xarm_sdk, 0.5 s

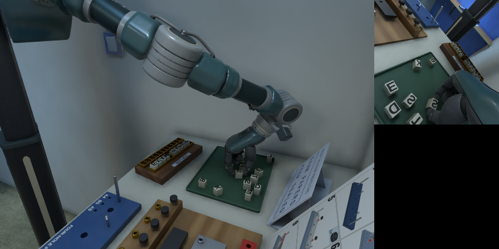R 403 -452 24, 2 1 -100, -76 65 -2, 8, tips 15 29 125, 16 60 126, 7 44 74, -10 40 66, -21 39 59. Base. Camera -39 -849 439, 51 76 -41, 82 -57 -2
arm.set_servo_cartesian([402.6, -452.0, 24.1, -179.1, 1.1, -130.2])
arm.set_gripper_position(70)
arm.move_thumb(15.0, 29.2, 124.6)
arm.move_index(15.8, 60.4, 125.6)
arm.move_middle(6.5, 43.9, 73.6)
arm.move_ring(-9.7, 40.2, 65.9)
arm.move_little(-21.5, 39.0, 59.2)
base.move(0.0, 0.0, 0.0)

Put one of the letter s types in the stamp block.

arm.set_servo_cartesian([400.6, -436.8, 65.7, -179.2, 1.2, -132.1])
arm.set_gripper_position(0)
arm.move_thumb(15.9, 43.3, 121.0)
arm.move_index(17.7, 47.9, 121.6)
arm.move_middle(6.6, 44.0, 68.4)
arm.move_ring(-9.6, 40.1, 60.7)
arm.move_little(-20.0, 39.1, 55.0)
base.move(0.0, 0.1, 0.0)
